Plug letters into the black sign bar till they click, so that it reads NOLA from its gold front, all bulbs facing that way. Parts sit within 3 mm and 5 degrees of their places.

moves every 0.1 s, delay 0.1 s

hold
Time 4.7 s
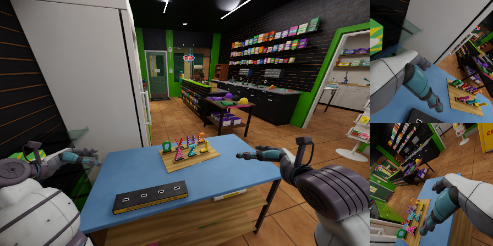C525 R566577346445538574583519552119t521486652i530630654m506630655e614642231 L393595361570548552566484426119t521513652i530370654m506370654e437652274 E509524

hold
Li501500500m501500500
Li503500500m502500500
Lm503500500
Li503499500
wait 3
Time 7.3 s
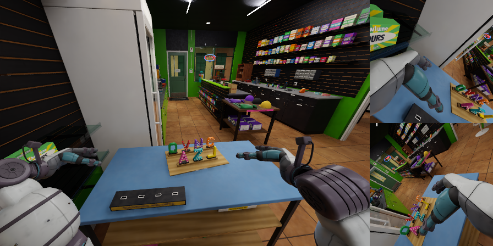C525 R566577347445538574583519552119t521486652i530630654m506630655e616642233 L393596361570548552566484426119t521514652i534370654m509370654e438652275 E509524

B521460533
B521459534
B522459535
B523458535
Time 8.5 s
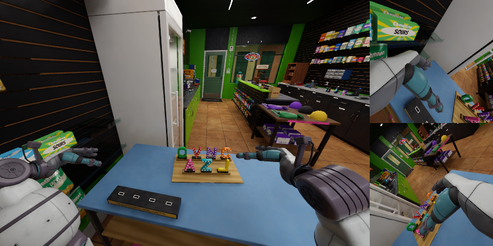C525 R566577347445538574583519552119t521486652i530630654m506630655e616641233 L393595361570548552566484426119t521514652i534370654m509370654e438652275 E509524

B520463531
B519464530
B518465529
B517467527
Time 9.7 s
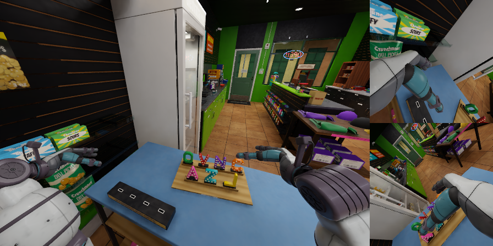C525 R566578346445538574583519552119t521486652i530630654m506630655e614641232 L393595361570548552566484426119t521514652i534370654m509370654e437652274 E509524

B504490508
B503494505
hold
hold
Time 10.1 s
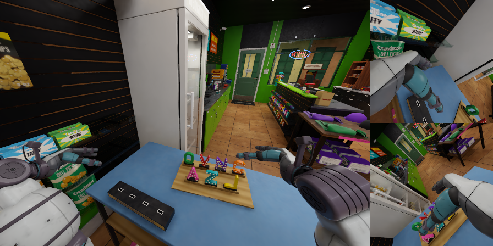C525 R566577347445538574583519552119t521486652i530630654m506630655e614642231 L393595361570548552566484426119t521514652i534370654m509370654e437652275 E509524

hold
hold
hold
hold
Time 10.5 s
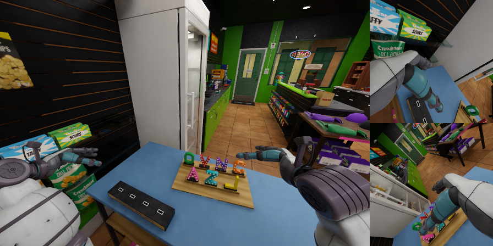C525 R566577347445538574583519552119t521486652i530630654m506630655e614642231 L393596361570548552566484426119t521514652i534370654m509370654e437652275 E509524

hold
hold
E500502
E504519
E509547
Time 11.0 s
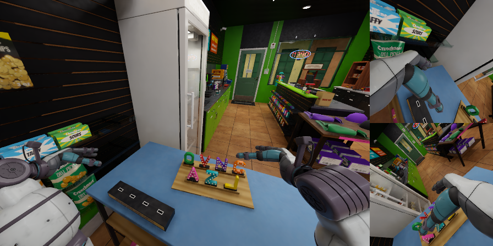C525 R566577347445538574583519552119t521486652i530630654m506630655e614641231 L393595361570548552566484426119t521514652i534370654m509370654e437652274 E509524

E515577
E518592
E516583
E511556
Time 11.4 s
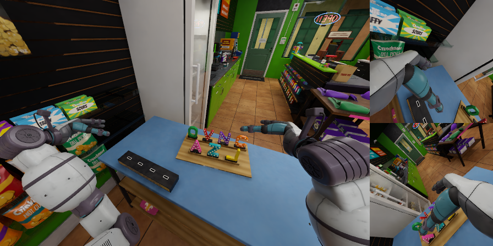C541 R573570345449538577586519547119t521486652i530630654m506630655e614634227 L401588369573548548561484423119t521514652i534370654m509370654e440644280 E512541

hold
hold
hold
hold
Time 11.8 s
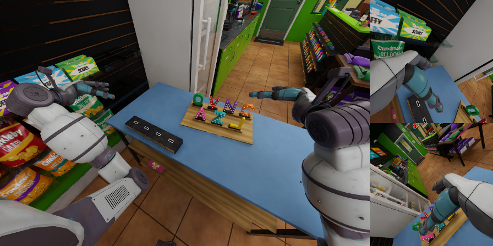C550 R576567345451538579587519545119t521486652i530630654m506630655e614631226 L405585374575548546559484421119t521514652i534370654m509370654e441641284 E514549

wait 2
Le503499502
Le515493511
Le527487521
Le533482526
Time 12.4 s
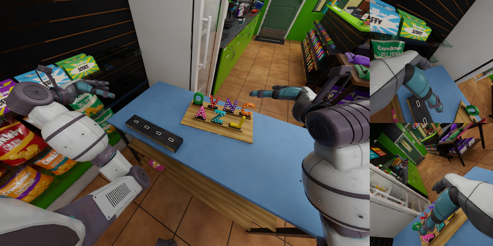C550 R576567345451538579587519545119t521486652i530630654m506630655e615631226 L405585374575548546559484421119t521514652i534370654m509370654e447638288 E514549

Le532481526
Le531478526
Le529477525
L500499500e527476524
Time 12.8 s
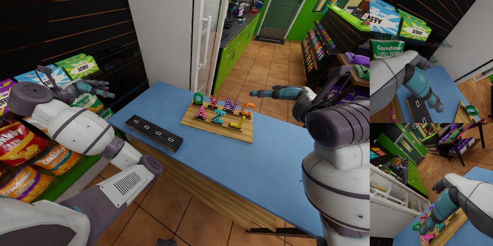C550 R576567345451538579587519545119t521486652i530630654m506630655e614631226 L405585374575547547559484421119t521514652i534370654m509370654e460630298 E514549

Le525475523
Le520478519
hold
hold
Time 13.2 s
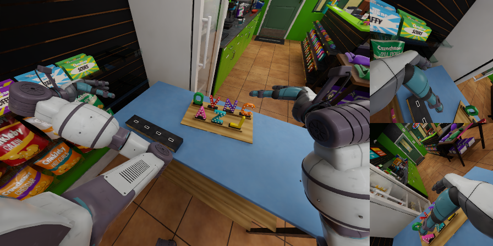C550 R576567345451538579587519545119t521486652i530630654m506630655e614631226 L405585374575547546559484421119t521514652i534370654m509370654e468622305 E514549

hold
hold
hold
R502500500 L502499501500500501500i500501500
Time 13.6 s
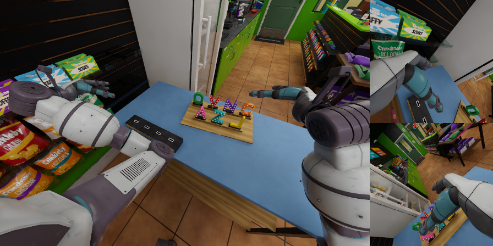C550 R576567345451538579587519545119t521486652i530630654m506630655e614631226 L405585374575548546559484421119t521514652i534370654m509370654e468622305 E514549

R508502498 L510499502500502505500t500497501i500504501m500504500e497509491
R515505496 L520498504499504509500t500493501i500507501m500507500e490520480
R524510494 L533498507499506514500t500490501i500509501m500510500e479532468
R531514492 L543497509499507517500t500489500i500510500m500511500e468536462
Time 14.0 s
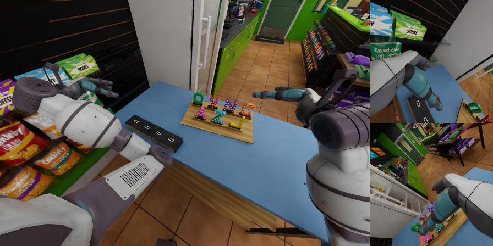C550 R582568343451538579587519545119t521486652i530630654m506630655e617630220 L412584375570557542557490418109t522507653i534378655m509377654e464629298 E514549

R534520490 L552498510499508518500t500490500i500510500m500511500e460535460
R534522489 L556497511499509518500t500490500i500510500m500511500e452526466
R533526489 L559498511499509518500t500489500i500510500m500511500e445517475
R532528489 L559498511499509518500t500489500i500511500m500511500e438508486
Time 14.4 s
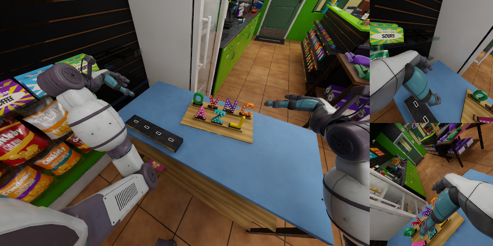C550 R595577340451538578587519545119t521486652i530630654m506630655e619631202 L434584379557576533548502412083t522494653i534391655m509391654e445640285 E514549

R531532488 L559498512499509518500t500488500i500511500m500511500e439498498
R531533487 L559498512499509517500t500489500i500511500m500511500e460489512
R529532487500501500500 L560498512499509517500t500497500i500502500m500502500
R526529489 L561498512499509518500t501484498i499508499m500508498
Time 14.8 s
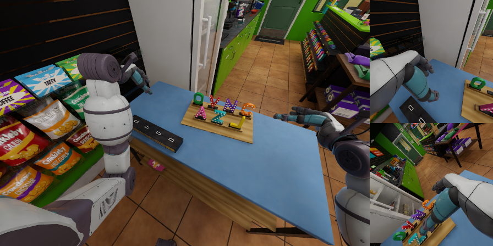C550 R607590335451538578587519545119t521486652i530630654m506630655e618631185 L457584384539589525536511407059t522482653i534403655m509403655e428637289 E514549

R520523491 L561497512499508518500t500501500i500503500m500502500
R514517494 L560498511499508518500t500499500
R506508497 L559498511499509518500
R502503499 L559498511499509518500
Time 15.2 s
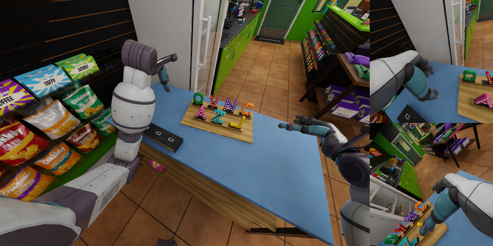C550 R613596332451538579587519545119t521486652i530630654m506630655e616631177 L483584388514597520519517403053t522479653i534406655m509405654e433628301 E514549

L559498512499509518500
L560499511498508518500
L560499511498509518500e519466534
L561499510499509518500e515461535
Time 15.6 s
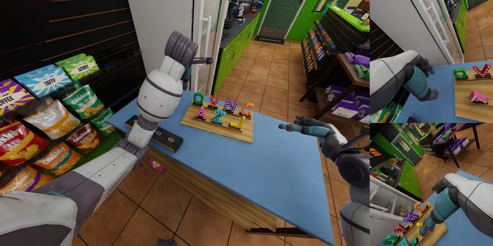C550 R613597332451538579587519545119t521486652i530630654m506630655e615631177 L504584392493598517505517402053t522479653i534406655m509405654e443617314 E514549

L558499511499509518500e522462531
L559501511499508518500e535466524
L560502511498508518500
L561503510499509518500
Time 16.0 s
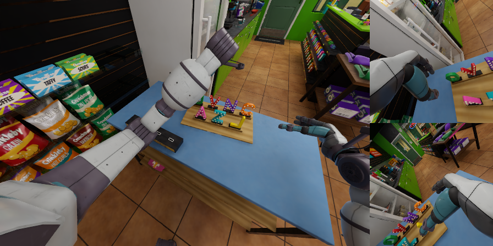C550 R613597332451538579587519545119t521486652i530630654m506630655e615631177 L526584397468593517490515402053t522479653i534406655m509405654e455602325 E514549

L560505510499509517500
L559508510499509517500
L558511510498509517500
L558516510498509517500e543466504
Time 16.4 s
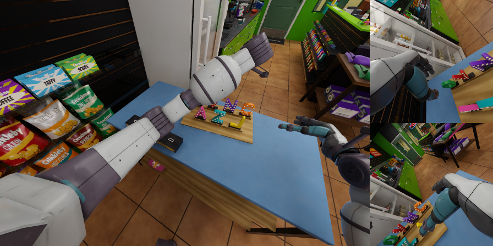C550 R613597332451538579587519545119t521486652i530630654m506630655e615631177 L549586401448583520476507403053t522479653i534406655m509405654e475590328 E514549

L555523509499508515500e535460506
L550528509500507511500e531458507
L540534507500505507500e526466503
L531537506499504504500e521474500
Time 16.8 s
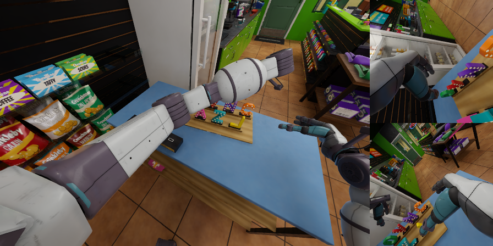C550 R613597332451538579587519545119t521486652i530630654m506630655e615631177 L570598404433570524467500406053t522479653i534406655m509405654e489573329 E514549

L520536504e512485500
L511531502e505493500
L505524500e499499501
L502514500e498498502
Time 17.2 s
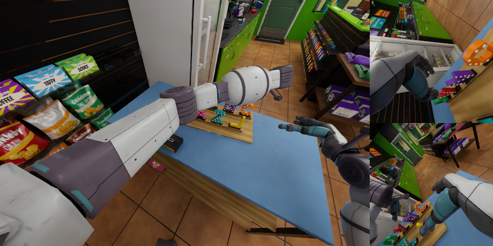C550 R613597332451538579587519545119t521486652i530630654m506630655e615631177 L574609405433570525465499406053t522479653i534406655m509405654e494569329 E514549

L500508500500500499500
hold
hold
hold
hold
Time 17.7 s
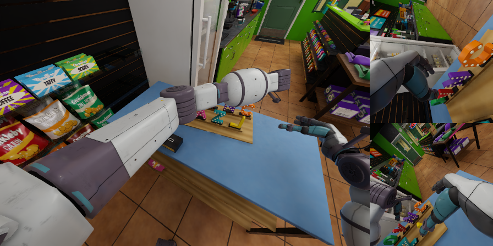C550 R613597332451538579587519545119t521486652i530630654m506630655e615631177 L574611405433570525465500406053t522479653i534406655m509405654e493569329 E514549

L499509499t500498500i500504500m500503500e497499501
L497518499500500499500t500496500i500506500m500505500e494498503
L496525499m500505500e493498504
L496526499t500496500i500506500m500505500e495499503
L497527499t500497500i500506500m500505500e498504500
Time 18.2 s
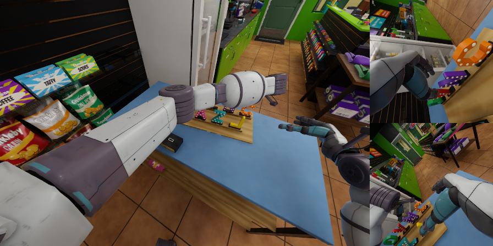C550 R613596332451538579587519545119t521486652i530630654m506630655e615631177 L573619404434571525465500406044t522475653i534412655m509410654e491568330 E514549

L499524500t500496500i500506500m500505500e500508496
L500518499t500496500i500506500m500505500e501508496
L500511499t500496500i500506500m500505500
L500505500t499496500i500506500m500505500
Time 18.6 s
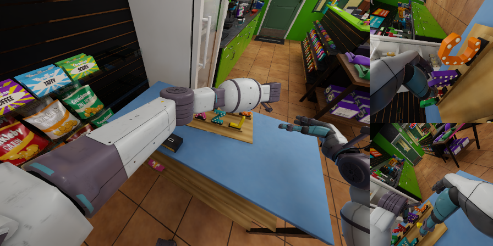C550 R613597332451538579587519545119t521486652i530630654m506630655e615631177 L573627404434571524465500406034t522472653i534419655m509416654e492571329 E514549

Lt499496500i500506500m500505500
Lt500496500i500506500m500505500
Lt500496500i500506500m500505500
Lt500495500i500506500m500505500
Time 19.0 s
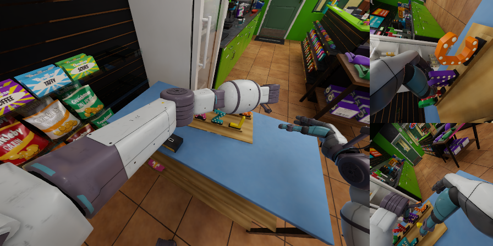C550 R613597332451538579587519545119t521486652i530630654m506630655e615631177 L573628404434571525465500406023t521467653i534426655m509422655e492571329 E514549

Lt500495500i500506500m500505500
Lt500499500i500502499m500505500
Lm500505500
Lm500505500
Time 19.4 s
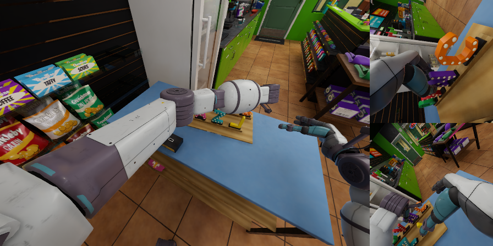C550 R613597332451538579587519545119t521486652i530630654m506630655e615631177 L573628404434571525465500406016t521466654i534429655m509429655e492571329 E514549

Lt500497500i499502500m500500499
Lt501491498i499504499m500501498
L500496500t501485497i499507498m500503498
L500488500t501483496i498508497m500506497
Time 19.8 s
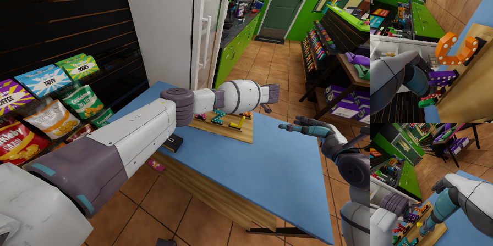C550 R613597332451538579587519545119t521486652i530630654m506630655e615631177 L573628404434571525465500406015t521464653i534430655m509429654e492571329 E514549

L500477500t501485496
L500466500500501500500t501485496i498509497m499507497
L498456500e492476510
L497447499500501500500e490462514
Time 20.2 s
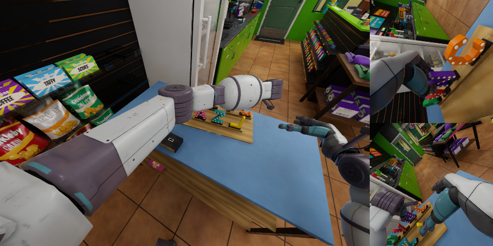C550 R613597332451538579587519545119t521486652i530630654m506630655e615631177 L573615404434571526464500407013t521463653i534430655m509429654e489565332 E514549

L488445497500501500500e480461517
L473452495e465471518
L457465493499501500500
L446477492
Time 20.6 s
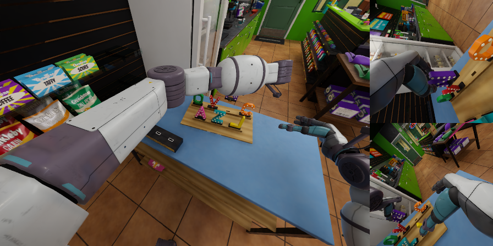C550 R613597332451538579587519545119t521486652i530630654m506630655e615631177 L566597403435571527462501407013t521463653i534430655m509429654e476553339 E514549

L441489490
L439496489499500501500e437501510
L440500489499501501500e437501507
L439503489e437502503
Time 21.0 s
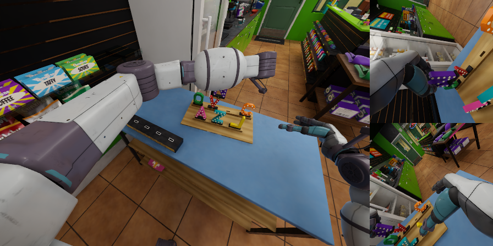C550 R613597332451538579587519545119t521486652i530630654m506630655e615631177 L543592399436571529460501408013t521463653i534430655m509429654e450553344 E514549

L439505489499500501500e439504499
L439505490e438504495
L439506489499500500500e439503492
L439506489499500500500e438502489
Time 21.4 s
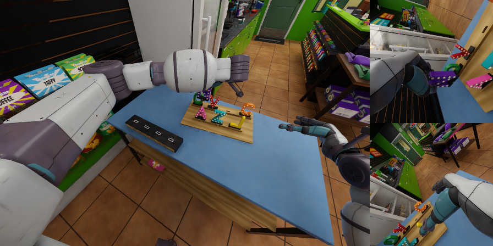C550 R613597332451538579587519545119t521486652i530630654m506630655e615631177 L519594395436571530459501409013t521463653i534430655m509429654e425555342 E514549

L439506489499501500500e439501486
L439506489e440501483
L439506489499500501500e440499480
L439505489500500501500e441498477
